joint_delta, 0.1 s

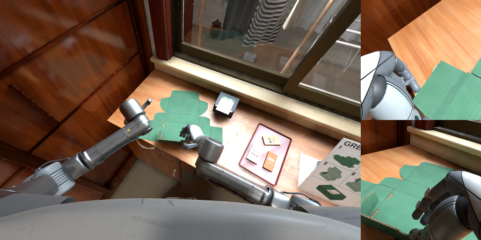R joints 7 24 -60 106 -15 -51 86, 465 3 91, 6 46 -89, 100 -3 5, 14, tips 16 35 134, 24 65 135, 7 66 135, -11 67 131. L joints 15 30 -44 105 14 -95 112, 520 214 81, -8 -34 -94, -46 -82 34, 27, tips 15 -21 122, 17 -80 123, 7 -47 81, -11 -44 72. Torso joints 931. Base. Head 2 58. Camera 121 3 815, 53 2 -85, 4 -100 0

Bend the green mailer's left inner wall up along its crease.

R612546428499609520392519t498489501i500511501m500512501r500512501 L484516510503508526487499t500500500i500501500m500500500r500501499 B500500500
